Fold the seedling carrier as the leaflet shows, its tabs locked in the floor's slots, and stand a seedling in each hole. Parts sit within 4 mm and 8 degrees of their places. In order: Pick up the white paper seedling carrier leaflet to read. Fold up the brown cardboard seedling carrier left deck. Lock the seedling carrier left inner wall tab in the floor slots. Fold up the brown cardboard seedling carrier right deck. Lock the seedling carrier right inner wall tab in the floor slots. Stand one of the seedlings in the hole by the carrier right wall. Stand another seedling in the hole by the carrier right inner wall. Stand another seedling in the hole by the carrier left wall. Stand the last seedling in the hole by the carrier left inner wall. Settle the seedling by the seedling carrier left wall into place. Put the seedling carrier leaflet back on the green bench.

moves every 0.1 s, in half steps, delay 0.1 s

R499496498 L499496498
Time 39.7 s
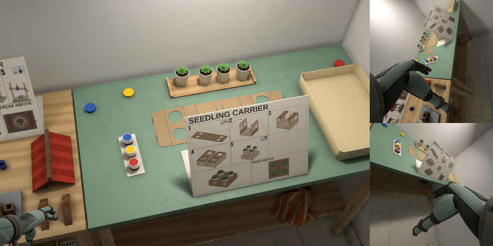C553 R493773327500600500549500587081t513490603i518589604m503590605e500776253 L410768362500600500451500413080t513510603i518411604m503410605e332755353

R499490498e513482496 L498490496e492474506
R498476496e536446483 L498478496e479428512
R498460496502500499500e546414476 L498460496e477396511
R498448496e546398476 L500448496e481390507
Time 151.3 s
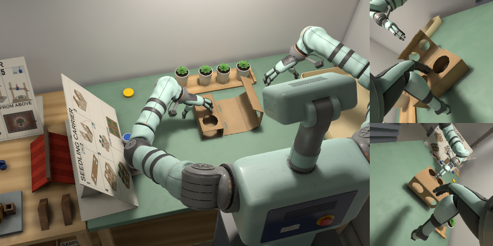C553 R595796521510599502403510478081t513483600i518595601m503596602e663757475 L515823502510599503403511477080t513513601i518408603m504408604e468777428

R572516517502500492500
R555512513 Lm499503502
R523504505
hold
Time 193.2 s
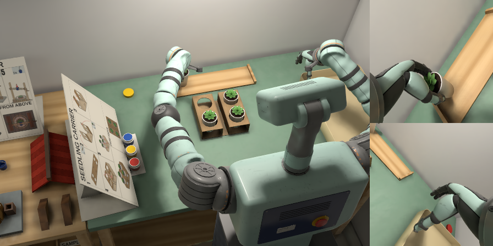C553 R614797535500600500470500596077t513494605i518584606m503584605e669784466 L501819549500600500499500400050t513493605i518430605m503430605e488768453

Lt500492499i500506499m500504499
hold
L498496493i500506500
hold
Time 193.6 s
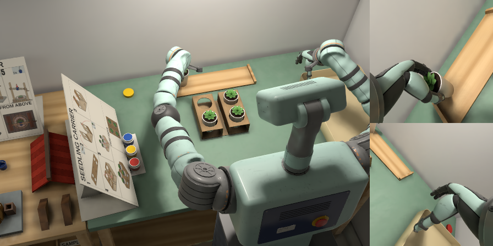C553 R614797535500600500470500596077t513494605i518584606m503584605e669784466 L501819549500600500499500400048t513491604i518431605m503431605e488768453

hold
hold
L501480496
L502462494
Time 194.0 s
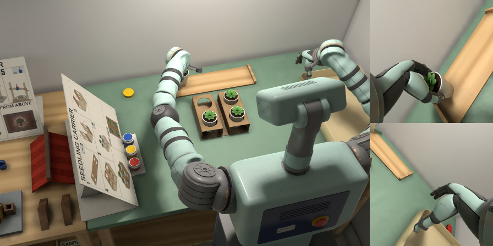C553 R614797535500600500470500596077t513494605i518584606m503584605e669784466 L500819549500600500499500400048t513491604i518431605m503431605e487768453

L507442485e476476496
R499496496 L516428471
L529434450500508500500
L541450431500518500500
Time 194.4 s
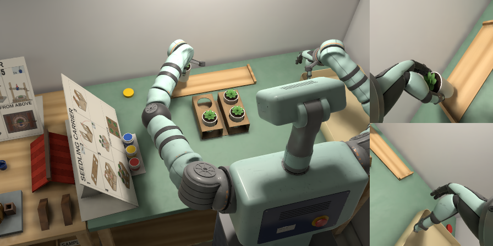C553 R615797535500600500470500596077t513494605i518584606m503584605e670784465 L504805544500600500496500400048t513491604i518431605m503431605e478763450

L551474420500528500500
L555490415498536499500
L555498413499540497500
L554500417499538497500
